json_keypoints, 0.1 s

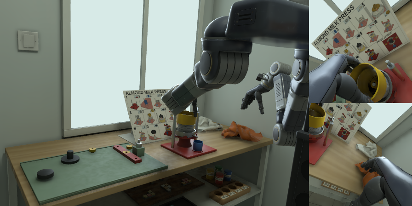R 416 -348 222, 0 0 -100, 100 0 0, 96, tips 15 -12 123, 21 106 124, 4 106 125, -13 107 122, -28 104 102. L 586 -72 184, -1 3 -100, -97 -23 1, 92, tips 15 7 125, 21 -100 125, 4 -100 125, -12 -95 122, -28 -95 107. Base. Camera -409 696 452, 85 -49 -18, -49 -87 6
{"right": {"points": [415.8, -348.5, 341.7, 357.6, -348.4, 221.8, 473.6, -348.4, 221.5], "thumb": [14.9, -12.0, 123.1], "index": [21.1, 105.6, 124.2], "middle": [3.9, 106.3, 125.3], "ring": [-12.5, 106.7, 121.6], "little": [-28.2, 104.4, 102.2]}, "left": {"points": [587.5, -75.8, 304.2, 531.0, -85.0, 184.7, 640.3, -59.1, 183.9], "thumb": [15.1, 7.1, 124.6], "index": [21.2, -100.4, 125.3], "middle": [3.7, -100.1, 125.5], "ring": [-12.4, -94.7, 121.9], "little": [-27.7, -95.0, 107.0]}, "base": [0.0, 0.0, 0.000]}

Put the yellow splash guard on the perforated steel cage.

{"right": {"points": [415.9, -347.9, 341.8, 357.6, -348.1, 221.9, 473.6, -348.0, 221.6]}, "left": {"points": [587.2, -75.0, 277.0, 537.9, -82.8, 157.3, 633.1, -60.1, 156.7], "thumb": [14.6, -13.9, 127.6], "index": [20.7, -87.6, 127.4], "middle": [4.0, -93.8, 126.1], "ring": [-11.6, -93.2, 122.3], "little": [-28.1, -96.3, 106.0]}, "base": [-0.1, 0.1, 0.000]}
